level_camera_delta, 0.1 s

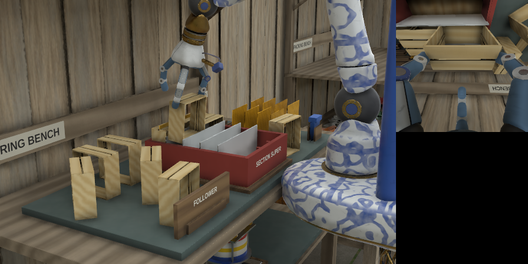R -55 288 1402, -27 94 20, -87 -15 -48, 104, tips 0 -68 146, 59 35 146, -38 22 146. Base. Camera 1373, 0 27 96, 100 1 0

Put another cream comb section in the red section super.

R497505502499500498485t499512501i488484501m500500500 B500500500
